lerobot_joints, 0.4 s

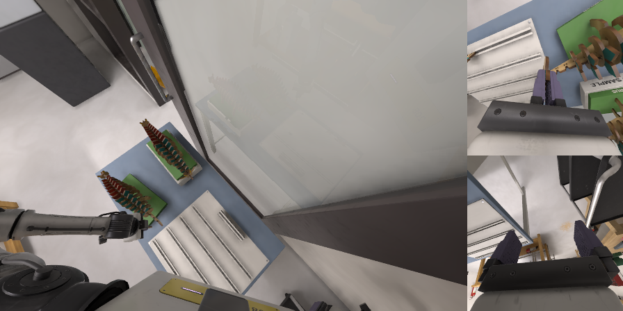R joints -66 21 19 133 -148 87 -139, -23 -370 244, -30 7 -95, -62 -77 14, 94. L joints 12 79 -90 126 21 -51 14, 101 388 202, -7 4 -100, 88 46 -4, 6. Torso joints 743. Camera 215 13 980, 36 9 -93, 24 -97 0
{"right_j1.pos": -66.4, "right_j2.pos": 20.6, "right_j3.pos": 18.5, "right_j4.pos": 132.8, "right_j5.pos": -148.5, "right_j6.pos": 87.2, "right_j7.pos": -139.4, "right_grip.pos": 100, "left_j1.pos": 12.3, "left_j2.pos": 79.2, "left_j3.pos": -90.4, "left_j4.pos": 125.7, "left_j5.pos": 20.5, "left_j6.pos": -50.7, "left_j7.pos": 13.8, "left_grip.pos": 6, "t1.pos": 742.6}

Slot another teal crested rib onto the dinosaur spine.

{"right_j1.pos": -66.4, "right_j2.pos": 20.6, "right_j3.pos": 18.5, "right_j4.pos": 132.9, "right_j5.pos": -148.5, "right_j6.pos": 87.2, "right_j7.pos": -139.4, "right_grip.pos": 100, "left_j1.pos": 12.0, "left_j2.pos": 81.7, "left_j3.pos": -86.8, "left_j4.pos": 126.5, "left_j5.pos": 23.1, "left_j6.pos": -48.8, "left_j7.pos": 28.5, "left_grip.pos": 0, "t1.pos": 742.6}
